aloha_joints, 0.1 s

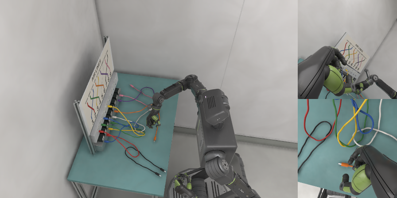R joints 14 67 -23 122 80 -71 74, 353 -225 105, -33 68 -66, 76 -22 -61, 17, tips 17 25 106, 17 69 108, 7 44 74, -10 40 66, -21 39 59. L joints -48 14 28 134 143 -62 -31, 209 180 250, 8 -99 9, -87 -11 -49, 17, tips 17 -25 106, 17 -69 108, 6 -44 75, -10 -40 66, -21 -39 59. Torso joints 456. Base. Camera 370 875 1746, 1 -64 -77, -100 0 -2
[-0.841, 0.236, 0.496, 2.341, 2.488, -1.088, -0.533, 0.18, 0.017, -0.025, 0.106, 0.017, -0.069, 0.108, 0.006, -0.044, 0.075, -0.010, -0.040, 0.066, -0.021, -0.039, 0.059, 0.241, 1.177, -0.400, 2.126, 1.391, -1.240, 1.283, 0.17, 0.017, 0.025, 0.106, 0.017, 0.069, 0.108, 0.007, 0.044, 0.074, -0.010, 0.040, 0.066, -0.021, 0.039, 0.059, 0.456, 0.000, 0.000, 0.000]

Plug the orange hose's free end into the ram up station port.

[-0.842, 0.235, 0.496, 2.341, 2.488, -1.088, -0.533, 0.18, 0.017, -0.024, 0.106, 0.017, -0.069, 0.108, 0.006, -0.044, 0.075, -0.010, -0.040, 0.066, -0.021, -0.039, 0.059, 0.169, 1.173, -0.439, 2.171, 1.182, -1.137, 1.254, 0.17, 0.017, 0.024, 0.106, 0.017, 0.069, 0.108, 0.007, 0.044, 0.074, -0.010, 0.040, 0.065, -0.021, 0.039, 0.059, 0.456, 0.000, 0.000, 0.000]
